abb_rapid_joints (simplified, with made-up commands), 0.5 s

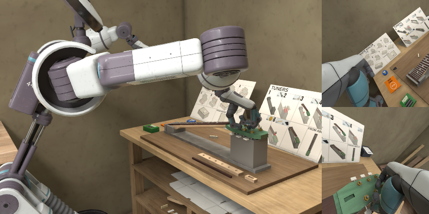R joints 133 44 -113 117 57 -93 119, 716 -208 169, 5 -5 -100, 71 -70 7, 6, tips 24 40 133, 27 77 136, 8 54 92. L joints 115 97 -67 121 85 -73 26, 562 518 351, 0 0 -100, -100 0 0, 42, tips 22 -16 147, 21 -101 148, 9 -55 93. Torso joints 425. Base. Camera -19 -1274 566, 33 92 -23, 94 -35 -4
T_ROB_R: MoveAbsJ [132.9,43.9,-113.4,117.4,56.9,-93.4,119.4], v10, fine, tool0;
T_ROB_R: g_MoveTo 5.6;
T_ROB_R: Set_thumb [23.8,39.5,133.4];
T_ROB_R: Set_index [26.6,77.3,135.8];
T_ROB_R: Set_middle [8.4,53.8,91.7];
T_ROB_L: MoveAbsJ [115.0,97.1,-67.1,121.2,84.9,-72.7,26.0], v10, fine, tool0;
T_ROB_L: g_MoveTo 41.6;
T_ROB_L: Set_thumb [21.8,-15.6,146.8];
T_ROB_L: Set_index [21.5,-100.6,148.4];
T_ROB_L: Set_middle [8.9,-54.6,92.8];
Set_torso [424.8];
Set_base [0.0,0.0,0.0];

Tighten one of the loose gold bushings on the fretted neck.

T_ROB_R: MoveAbsJ [136.2,56.1,-117.5,120.9,50.5,-59.9,78.7], v100, fine, tool0;
T_ROB_R: g_MoveTo 5.2;
T_ROB_R: Set_thumb [24.2,39.5,133.4];
T_ROB_R: Set_index [27.0,77.1,136.2];
T_ROB_R: Set_middle [8.4,54.0,92.0];
T_ROB_L: MoveAbsJ [114.9,97.1,-67.2,121.1,84.9,-72.6,26.0], v10, fine, tool0;
T_ROB_L: Set_thumb [20.9,-16.4,146.6];
T_ROB_L: Set_index [21.4,-100.5,148.4];
T_ROB_L: Set_middle [8.9,-54.6,92.3];
